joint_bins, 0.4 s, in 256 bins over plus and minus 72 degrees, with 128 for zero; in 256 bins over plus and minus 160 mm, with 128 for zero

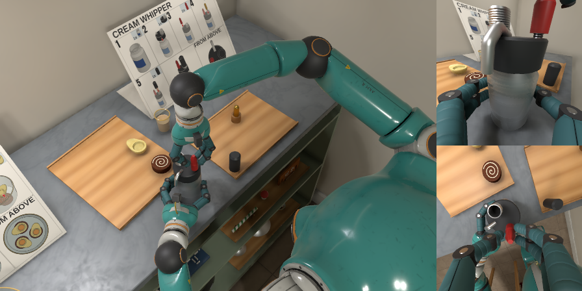R joints 132 22 -81 71 -67 91 2, 454 116 176, 1 0 -100, -26 -97 0, 16, tips 0 -17 145, 12 16 147, -12 16 147. L joints 17 34 -1 130 -114 44 -114, 476 128 55, 65 -73 -19, -75 -67 0, 65, tips 0 44 145, 12 -38 146, -12 -38 146. Torso joints 433. Base. Camera -25 463 963, 47 -42 -78, -67 -74 -1

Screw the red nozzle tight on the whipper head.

122 127 137 129 121 134 46 33 128 128 128 128 128 128 128 128 128 128 128 128 128 128 128 128 101 128 128 128 128 128 128 128 128 128 128 128 128 128
